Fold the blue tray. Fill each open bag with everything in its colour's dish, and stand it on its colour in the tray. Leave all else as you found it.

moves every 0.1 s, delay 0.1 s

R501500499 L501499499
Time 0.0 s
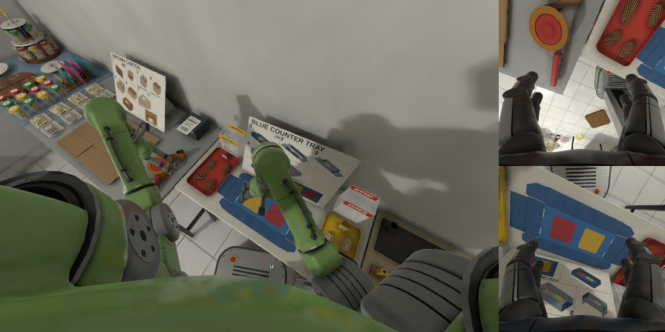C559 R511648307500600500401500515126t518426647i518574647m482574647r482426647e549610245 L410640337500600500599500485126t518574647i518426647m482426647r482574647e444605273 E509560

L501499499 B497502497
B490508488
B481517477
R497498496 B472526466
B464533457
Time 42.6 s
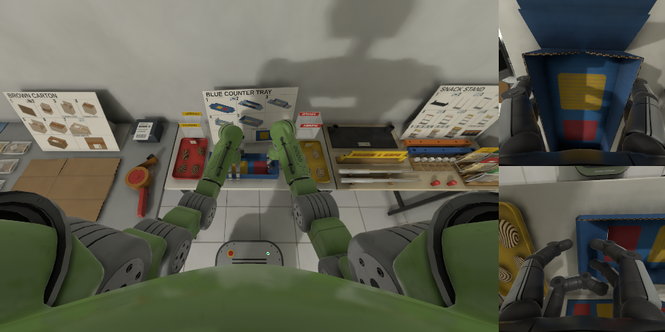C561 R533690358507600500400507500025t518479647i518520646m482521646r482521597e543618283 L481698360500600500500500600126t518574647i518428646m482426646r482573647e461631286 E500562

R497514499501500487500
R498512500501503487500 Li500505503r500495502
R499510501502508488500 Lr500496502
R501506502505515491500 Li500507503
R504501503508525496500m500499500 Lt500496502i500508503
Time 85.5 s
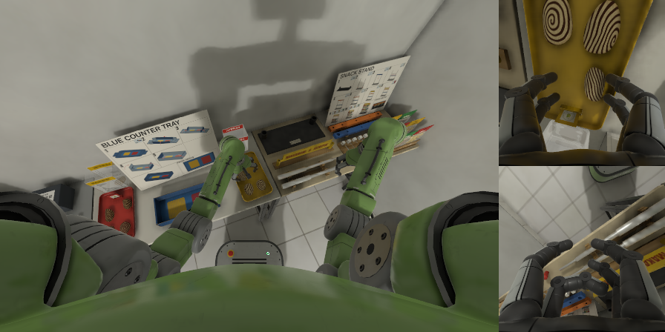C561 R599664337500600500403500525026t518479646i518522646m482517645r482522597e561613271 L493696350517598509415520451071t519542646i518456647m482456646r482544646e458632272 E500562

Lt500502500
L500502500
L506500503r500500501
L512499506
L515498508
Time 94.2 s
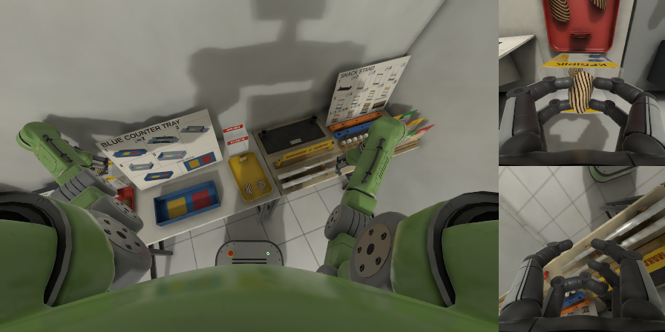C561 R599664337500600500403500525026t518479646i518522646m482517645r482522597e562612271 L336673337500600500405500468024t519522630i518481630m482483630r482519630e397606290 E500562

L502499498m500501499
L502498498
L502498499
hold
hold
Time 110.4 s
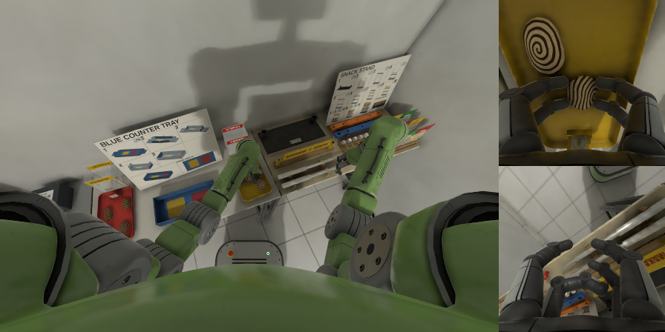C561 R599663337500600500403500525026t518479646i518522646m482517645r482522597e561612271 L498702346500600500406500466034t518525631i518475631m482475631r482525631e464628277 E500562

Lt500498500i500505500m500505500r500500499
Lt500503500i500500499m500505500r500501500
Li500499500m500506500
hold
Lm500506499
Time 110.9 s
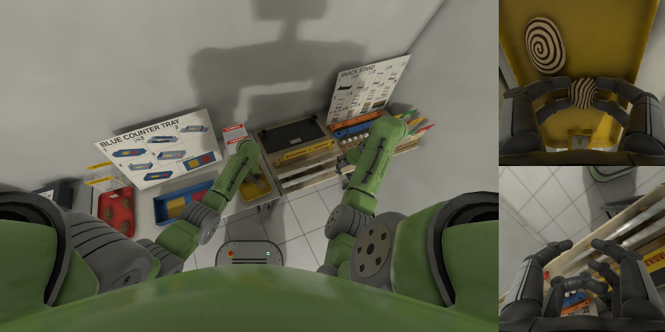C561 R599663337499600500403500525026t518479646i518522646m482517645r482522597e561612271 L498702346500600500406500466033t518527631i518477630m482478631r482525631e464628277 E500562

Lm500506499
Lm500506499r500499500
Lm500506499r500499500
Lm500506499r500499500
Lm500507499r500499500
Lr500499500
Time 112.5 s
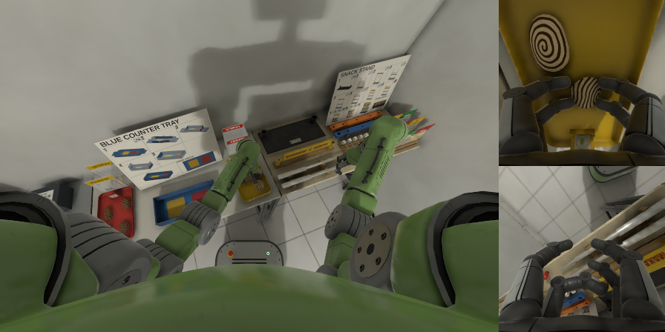C561 R599663337500600500403500525026t518479646i518522646m482517645r482522597e561612271 L498702346500600501406500466036t518529632i518477631m482482632r482529631e464628277 E500562

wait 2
Lr500499500
Lm500507498
Lt500495498i500502499m500505497r500497499
Lt500493498i500506498m500508496r500494498
Lr500493498
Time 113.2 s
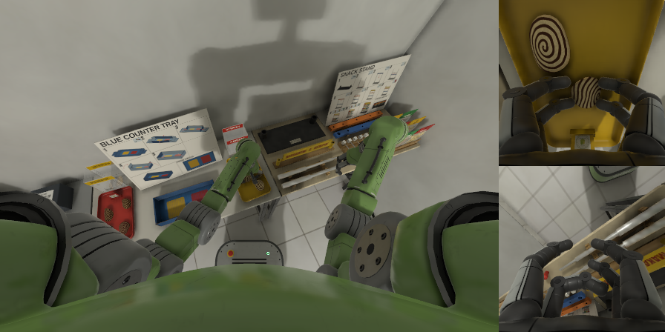C561 R599663337499600500403500525026t518479646i518522646m482517645r482522597e561612271 L498702346500600501406500466036t518529631i518477631m482482632r482529631e464628277 E500562

Lm500509496r500494498
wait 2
L499500499
L499499499
L499495499
L499491499
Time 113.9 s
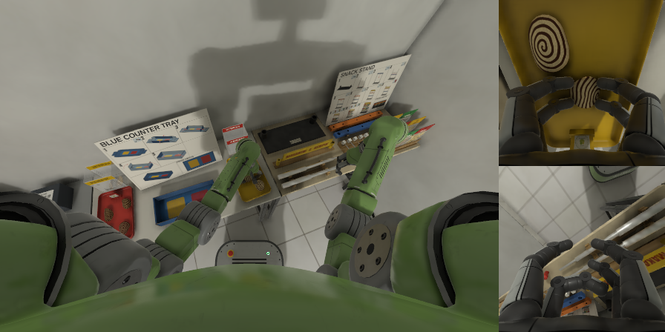C561 R599663337500600500403500525026t518479646i518522646m482517645r482522597e561612271 L497702346500600500406500466029t518527631i518482629m482481632r482528630e464628277 E500562

L500486499
L500483499
L499485499
L499491499
hold
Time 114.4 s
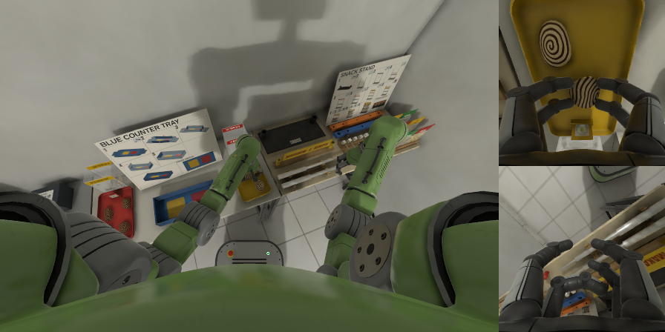C561 R599663337499600500403500525026t518479646i518522646m482517645r482522597e561612271 L498695346500600500406500466029t518527631i518482629m482481632r482528630e464626276 E500562

hold
hold
L495487498
L491473497
L483459497
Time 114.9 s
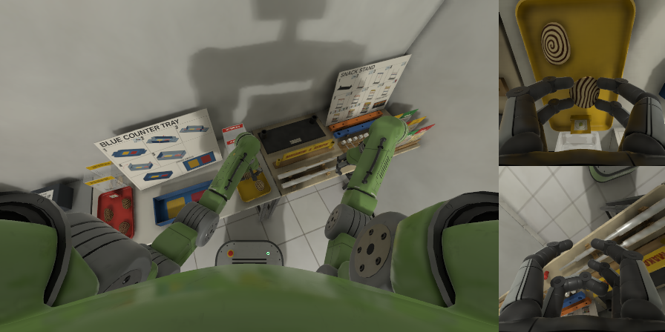C561 R599663337499600500403500525026t518479646i518522646m482517645r482522597e561612271 L496691345500600500406500466029t518527631i518482629m482481632r482528630e463626275 E500562

L474453499
L457463507
L441481515499501500500
L432492516499502501500
L429496511500502501500
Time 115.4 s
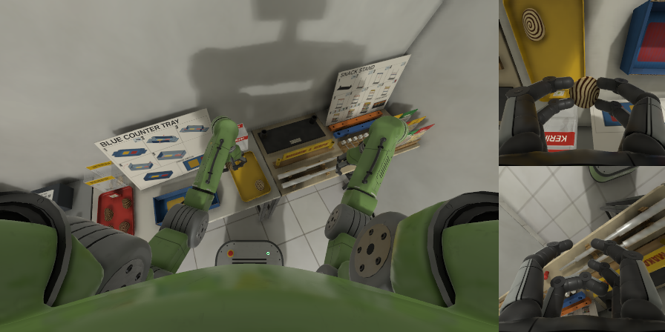C561 R599663337499600500403499525026t518479646i518522646m482517645r482522597e561612271 L476675349501600500406501467029t518527631i518481629m482481632r482527630e457622274 E500562

L429496500
L429495489
L430493480
L432492476
L432492474
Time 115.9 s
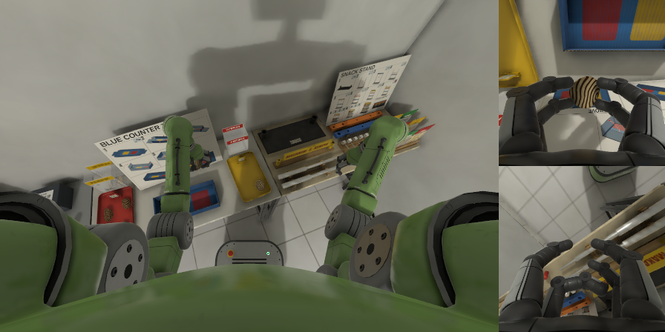C561 R599663337499600500403500525026t518479646i518522646m482517645r482522597e562612271 L436672344501600501405501468029t518527631i518481629m482481632r482527630e447622268 E500562

L432493475
L432493475
L432493475
L432492474
L433492474
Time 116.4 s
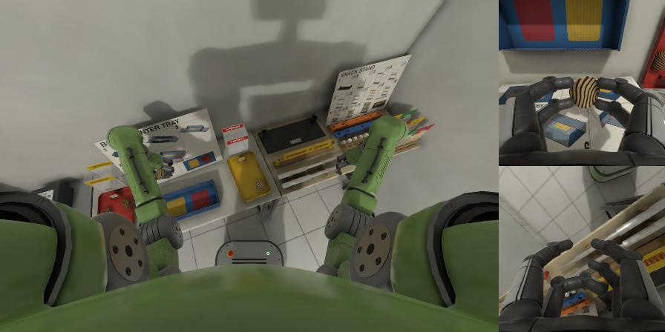C561 R599663337499600500403500525026t518479646i518522646m482517645r482522597e562612271 L400668331501600501405501468029t518527631i518481629m482481632r482527630e440622266 E500562

L432492474
L432492474
L432492476
L433493481
L436493496
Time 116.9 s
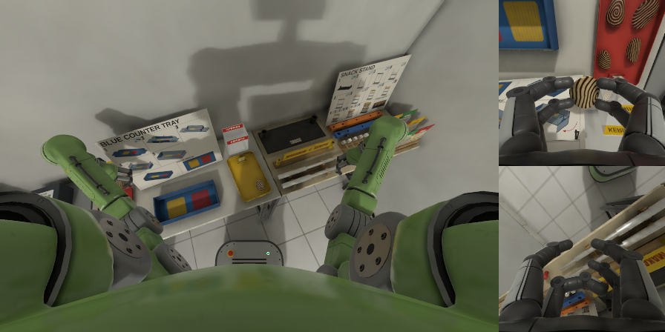C561 R599663337500600500403500525026t518479646i518522646m482517645r482522597e562612271 L368665319501600500405501468029t518526631i518481629m482481632r482527630e427619270 E500562

L440494513
L449496530
L459498539
L469504539
L476511532
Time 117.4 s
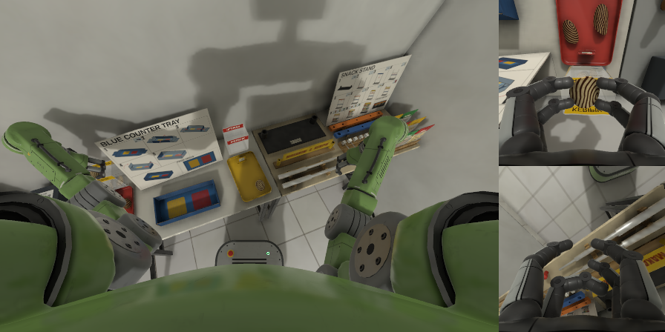C561 R599663337500600500403500525026t518479646i518522646m482517645r482522597e562612271 L340664332502600499405501468029t518526631i518481629m482481632r482527630e401605286 E500562

L487518518501501502500
L496520506
L501514500
hold
L501499500
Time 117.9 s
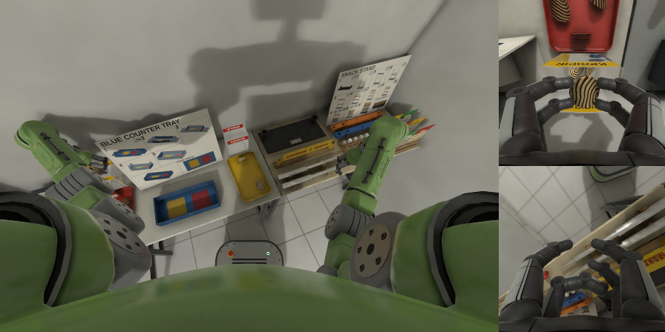C561 R599663337500600500403500525026t518479646i518522646m482517645r482522597e562612271 L336672337500600500405500469029t518526631i518481629m482481632r482527630e397603290 E500562

hold
Lt500497499m500508496r500497499
Lt500499500i500501500m500503499r500499500
L501500499t500501500i500499500m500499500r500501500
L501499499t500501500i500498500m500498500r500502500
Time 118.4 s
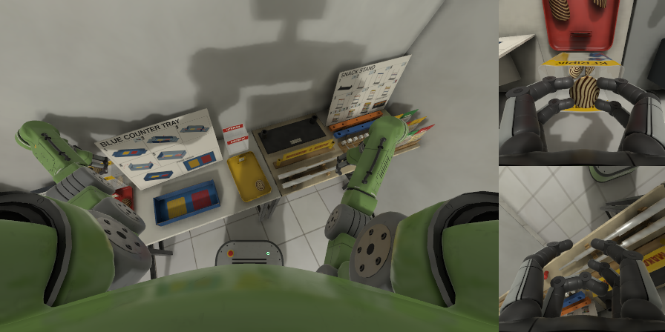C561 R599663337500600500403500525026t518479646i518522646m482517645r482522597e562612271 L336672337500600500405500469029t518527631i518481630m482482632r482527631e397603290 E500562

L501496499t500502500i500498500m500497500r500503500
L501485499t500503500i500497500m500496500r500504500
L503475496t500506500i500493500m500492499r500506503
L512475481t500508505i500486506m500481504r500510511
L524482464t500507507i500486507m500484505
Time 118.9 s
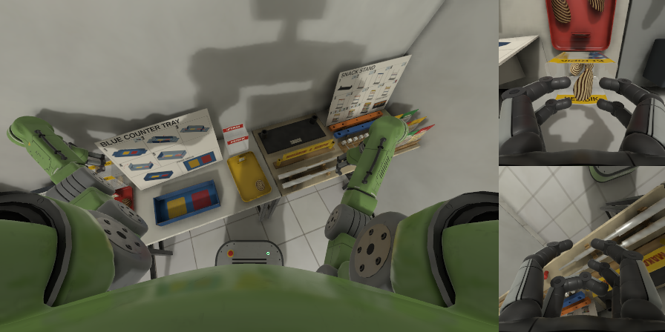C561 R599663337500600500403500525026t518479646i518522646m482517645r482522597e562612270 L338665334499600500405499469044t518533632i518473631m482472633r482535635e400604287 E500562

L536491452t500503504i500490506m500490504r500504504
L545497452t500500501m500498502r500498498
L558503469
L567506491
L571508510
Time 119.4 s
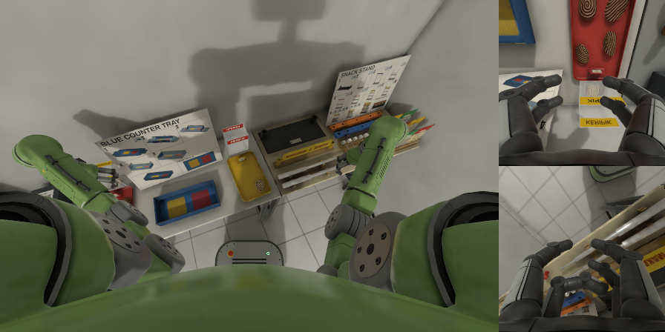C561 R599663337500600500403500525026t518479646i518522646m482517645r482522597e562612271 L360663318498600501405499469056t518536636i518464637m482463637r482537638e418616273 E500562

L571509521t500501501
L570510525
L570509525
L570509524
L570509524
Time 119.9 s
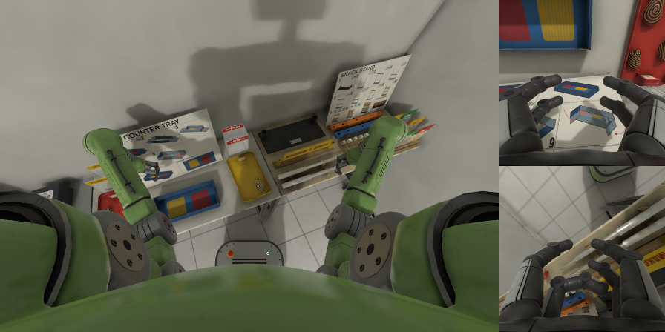C561 R599663337500600500403500525026t518479646i518522646m482517645r482522597e562612271 L400668331498600500405498469057t518537637i518464637m482463637r482537638e440619266 E500562

L571509525
L571509525
L570509525
L570508525
L571508522
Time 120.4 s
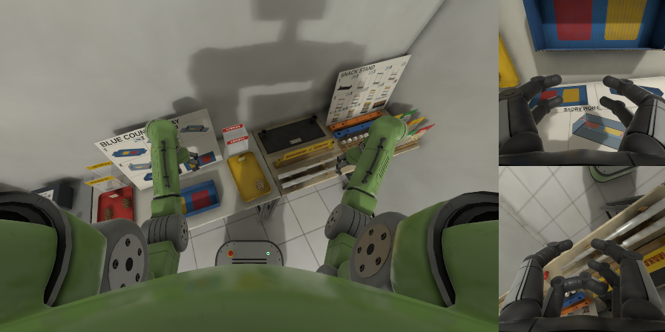C561 R599663337500600500403500525026t518479646i518522646m482517645r482522597e561612271 L433672343498600500405498469057t518537637i518464637m482463637r482537638e446619267 E500562

L572508519
L573507509501499498500
L574506497501498498500
L573504483501497499500
L570503473500497499500
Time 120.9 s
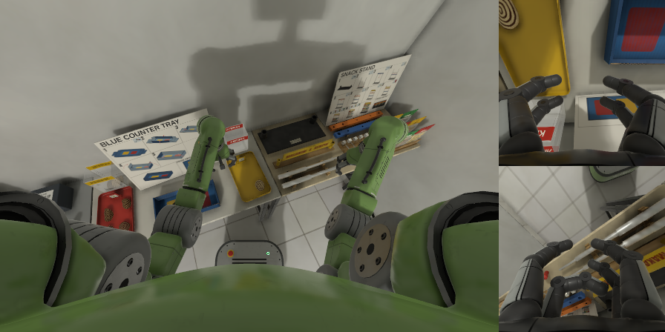C561 R599663337500600500403500525026t518479646i518522646m482517645r482522597e561612271 L471676348499600500406499467057t518537637i518464637m482463637r482537638e455618272 E500562

L568502468500497499500
L566505469500497498500
L558520476500497498500
L547534486
L531537495
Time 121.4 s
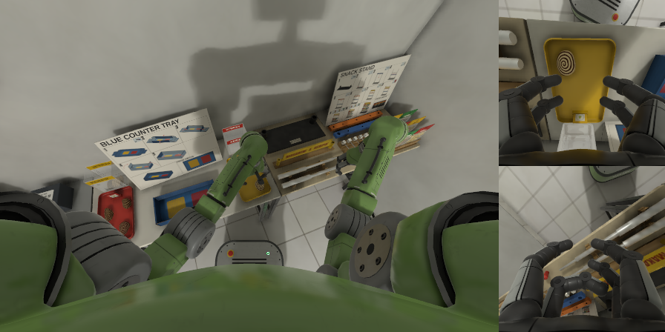C561 R599663337500600500403500525026t518479646i518522646m482517645r482522597e561612271 L506684335499600501408499462057t518537637i518464637m482463637r482537638e464618270 E500562

L518530501
L507518501500500499500
hold
hold
hold
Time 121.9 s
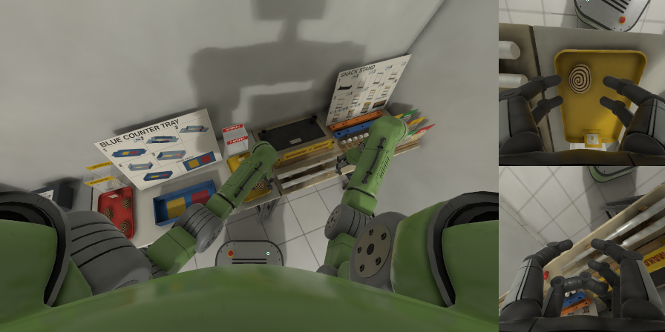C561 R599663337500600500403500525026t518479646i518522646m482517645r482522597e561612271 L511692335499600500408499462057t518537637i518464637m482463637r482537638e467620272 E500562

L498502498498500505500t500502503i500497504m500497504r500503503
L496505496496500511500t500506509i500492510m500493509r500507509
L496505496495500513500
L496505496495499511500
L497504497497499507500i500500501
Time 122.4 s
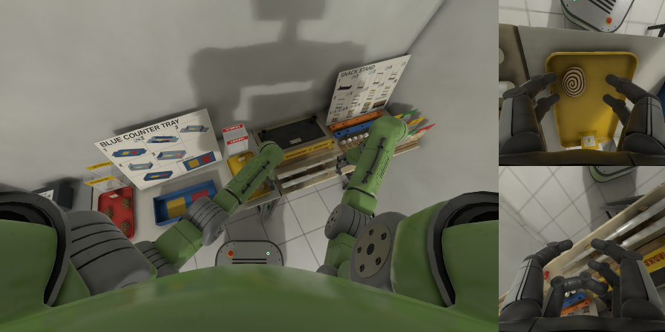C561 R599663337500600500403500525026t518479646i518522646m482517645r482522597e561612271 L509695333483598493409482462072t518543646i518455646m482456646r482544646e473618278 E500562

L496504497499500503500
L490502495t500501500
L483500492
L480499492
L481499492500500499500
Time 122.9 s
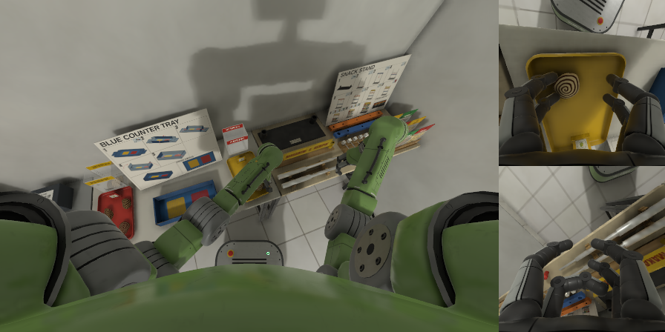C561 R599663337499600500403500525026t518479646i518522646m482517645r482522597e561612271 L503696331481598492410479462072t518544646i518456646m482456646r482544647e470619275 E500562

L492497496502500494500
L503495501504500490500
L509496504505500488500
L510498504505500488500
L506498502504500492500
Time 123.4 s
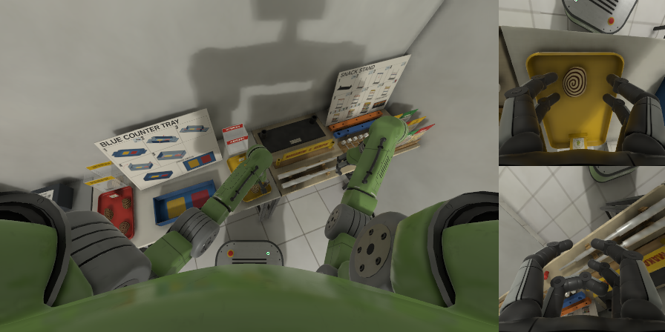C561 R599663337499600500403500525026t518479646i518522646m482517645r482522597e561612271 L505694332497600499408497461072t518544646i518456646m482456646r482544647e464621269 E500562

hold
L500500499
hold
Lt500497496i500503496m500503496r500497496
L500502499500503500500t500493491i500509489m500509489r500492489
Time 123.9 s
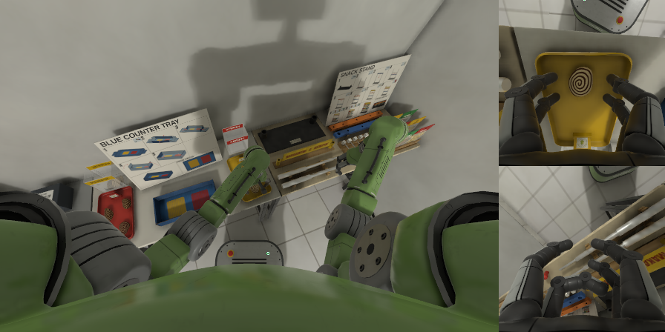C561 R599663337500600500403500525026t518479646i518522646m482517645r482522597e561612271 L505694332500600500408500461072t518544646i518456646m482456646r482544647e463621268 E500562

L500504499500506500500t500489487i500512485m500512485r500489485
L500506498500507500500t500489489i500507492m500507492r500493492
L500508498500506500500t500495500i500502502m500502502r500498502
L500509499500504500500t500505505i500500498m500500498r500500498
L500509499500503499500t500504500i500502496m500503496r500497496
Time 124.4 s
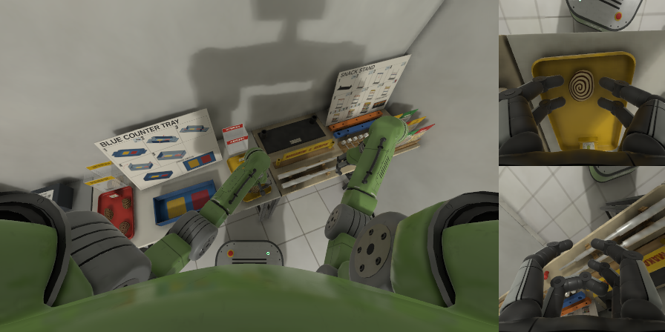C561 R599663337500600500403500525026t518479646i518522646m482517645r482522597e561612271 L506698332500600500405500470048t518531636i518467636m482467636r482533636e463622268 E500562

L500509499t500499494m500502495r500498495
L499508499t500495494i500501498m500501498r500498498
L499507499t500498498i500501499m500501499r500499499
L499504499t500497499i500505498m500505498r500495498
Lt500499499i500501500m500500499r500500499
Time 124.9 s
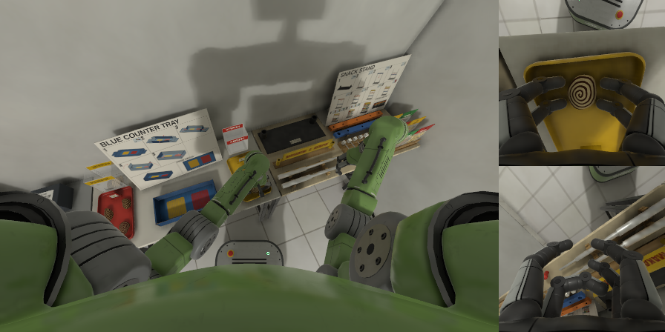C561 R599663337500600500403500525026t518479646i518522646m482517645r482522597e561612271 L506702332500600500404500472044t518531632i518471630m482471630r482529631e464624269 E500562

L499500499t500499500i500503499m500503499r500497499
Lt500500499i500498501m500498501r500502501
Lm500498501
Lt500496500i500502501m500502501r500498501
Lt500494500i500505500m500505500r500495500
hold
Lt500496500i500505500m500505500r500495500
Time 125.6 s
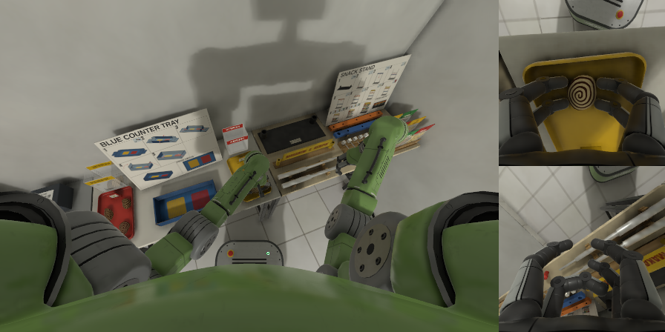C561 R599663337500600500403500525026t518479646i518522646m482517645r482522597e561612271 L506702332501600500404501472035t518526631i518474631m482474631r482526631e464624269 E500562

Li500505500m500505500r500495500
Li500505500m500505500r500495500
Lt500503500i500505500m500500499r500501500
Li500505500m500500499r500501499
Lt500499499i500502499m500504498r500496498
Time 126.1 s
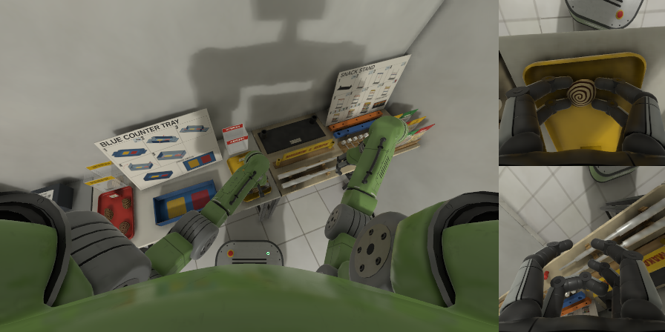C561 R599663337500600500403500525026t518479646i518522646m482517645r482522597e561612271 L506702332500600500404500472028t518525631i518481631m482477631r482523631e464624269 E500562

Lt500495499i500504498m500507498r500492498
Lt500495499r500492498
Li500502499r500494498
Lt500499500i500499500m500505499
Li500499500r500495498
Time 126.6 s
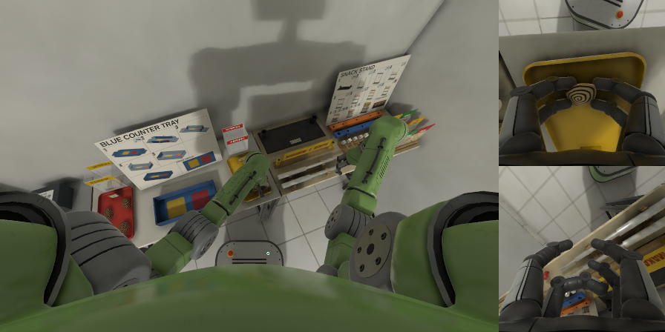C561 R599663337500600500403500525026t518479646i518522646m482517645r482522597e561612271 L506702332501600500404501472021t518521630i518485629m482478631r482521631e464624269 E500562

Lm500505498
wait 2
L500499499
L500497499
L499492499
L499488500
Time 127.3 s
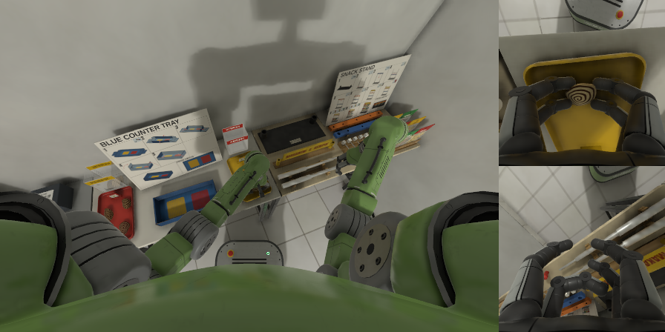C561 R599663337500600500403500525026t518479646i518522646m482517645r482522597e561612271 L506702331500600500404500472021t518521630i518484629m482478631r482521631e464624269 E500562

L499484500
L499483499
L499488499
hold
hold
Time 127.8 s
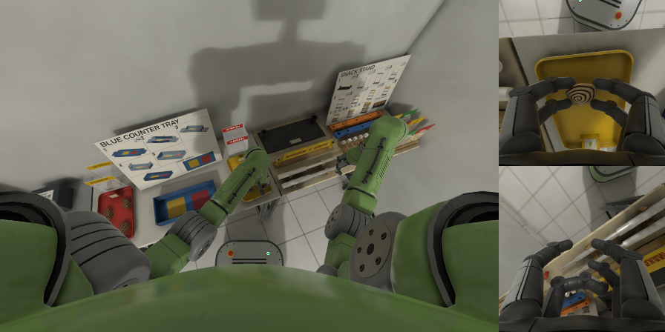C561 R599663337499600500403500525026t518479646i518522646m482517645r482522597e561612271 L506695332501600500404501472021t518521630i518484629m482478631r482521631e463622268 E500562

hold
hold
L495485498
L489470497m500506498r500496499
L480456499
L470452503i500501499m500506497r500495498
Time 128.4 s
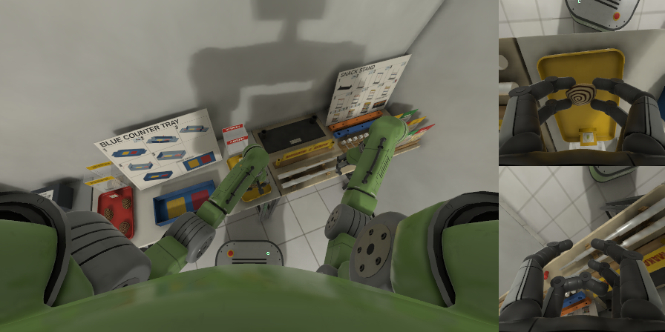C561 R599663337499600500403500525026t518479646i518522646m482517645r482522597e561612271 L504689331501600500404501472021t518521630i518484629m482478631r482521631e462620266 E500562

L456465518500499501500i500502499m500507497r500494497
L443484531500498501500t500499499
L435495538499498501500m500506498
L433498537
L429497526500499501500
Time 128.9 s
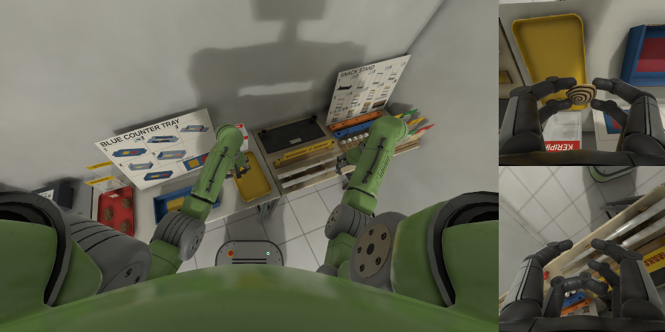C561 R599663337499600500403500525026t518479646i518522646m482517645r482522597e561612271 L477675344501600500405501470019t518521630i518485628m482478631r482521631e455616271 E500562

Re500499500 L426496512501498501500e484505505
L425494496
L426493483
L427492476
L428492474
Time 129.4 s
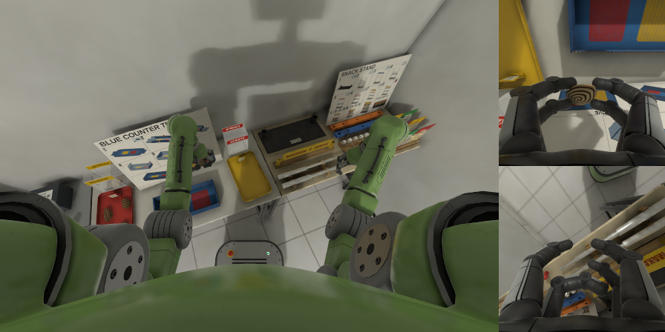C561 R599662337500600500403500525026t518479646i518522646m482517645r482522597e561611271 L442672346501600500405501468019t518521629i518485628m482478631r482521631e449617269 E500562

L429492473
L429492473
L428492473
L428492473
L428492473
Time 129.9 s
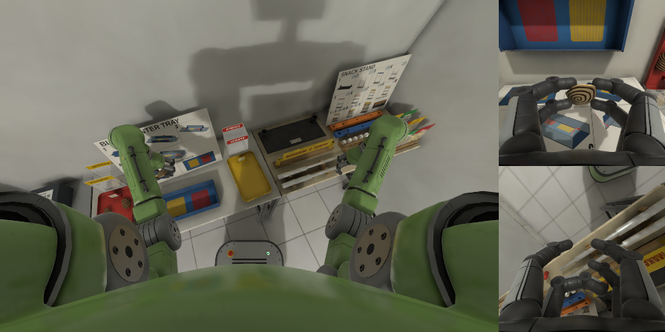C561 R599662337499600500403500525026t518479646i518522646m482517645r482522597e561611271 L405668332501600501405501468019t518521629i518485628m482478631r482521631e441616265 E500562

L429492473
L428492473
L428492476
L431493490
L434494506
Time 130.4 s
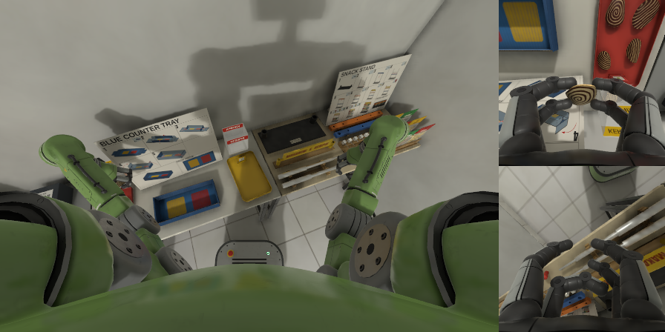C561 R599662337499600500403500525026t518479646i518522646m482517645r482522597e562611271 L368665319502600500405502468019t518521629i518485628m482478631r482521630e425614270 E500562

L443495525r500494498
L454498538
L464503541
L473509535
L485517521
